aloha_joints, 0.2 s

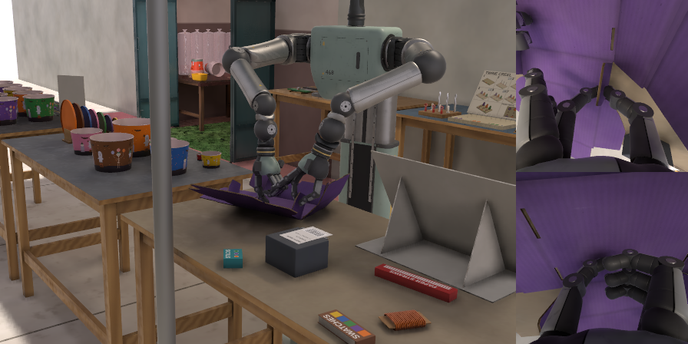R joints 87 12 -115 79 -55 -3 64, 581 -17 19, 13 12 -98, -7 99 11, 0, tips 0 1 144, 23 11 108, 0 12 108, -23 11 108. L joints 90 36 -113 85 -44 1 52, 645 153 72, 26 -29 -92, 0 95 -30, 0, tips 0 10 144, 23 -89 140, 0 -5 146, -23 -84 143. Torso joints 786. Base. Camera 2152 1114 625, -78 -58 -25, -60 80 1
[1.571, 0.630, -1.975, 1.491, -0.765, 0.021, 0.914, 0.00, 0.000, 0.010, 0.144, 0.023, -0.089, 0.140, 0.000, -0.005, 0.146, -0.023, -0.084, 0.143, 1.512, 0.203, -2.005, 1.372, -0.961, -0.049, 1.119, 0.00, 0.000, 0.001, 0.144, 0.023, 0.011, 0.108, 0.000, 0.012, 0.108, -0.023, 0.011, 0.108, 0.786, 0.000, 0.000, 0.000]

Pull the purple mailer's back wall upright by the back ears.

[1.582, 0.666, -1.986, 1.584, -0.752, -0.039, 0.943, 0.00, 0.000, -0.005, 0.137, 0.023, -0.089, 0.140, 0.000, 0.016, 0.132, -0.023, -0.090, 0.139, 1.490, 0.191, -2.021, 1.346, -0.951, -0.057, 1.111, 0.11, 0.000, -0.021, 0.153, 0.023, 0.011, 0.108, 0.000, 0.012, 0.108, -0.023, 0.011, 0.108, 0.786, 0.000, 0.000, 0.000]
